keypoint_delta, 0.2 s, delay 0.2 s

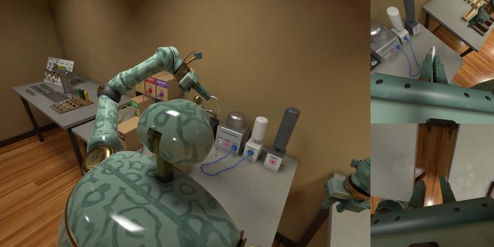R 495 507 365, 8 97 25, 96 -1 -28, 30. L 99 273 673, 76 64 -9, -11 -1 -99, 5. Base. Camera 732, 2 51 86, 100 -4 0

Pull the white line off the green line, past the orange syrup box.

L512501498501500505500500495 B500500500
